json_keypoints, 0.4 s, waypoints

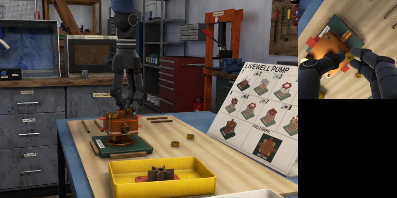R 603 55 135, 0 0 -100, 88 48 0, 10, tips 0 -16 176, 15 16 177, -15 16 178. Base. Camera 152 -927 331, 47 87 -16, 88 -47 1
{"arm": {"points": [602.7, 55.1, 254.5, 589.9, 47.5, 134.5, 616.1, 61.8, 134.6], "thumb": [0.0, -16.4, 176.1], "index": [15.2, 15.7, 177.0], "middle": [-15.2, 16.2, 178.0]}, "base": [0.0, 0.0, 0.000]}

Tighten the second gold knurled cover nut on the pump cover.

{"arm": {"points": [603.5, 54.8, 254.2, 592.2, 41.8, 134.2, 615.5, 67.6, 134.2], "thumb": [0.0, -19.3, 175.7], "index": [15.2, 19.2, 176.0], "middle": [-15.2, 19.4, 177.1]}}
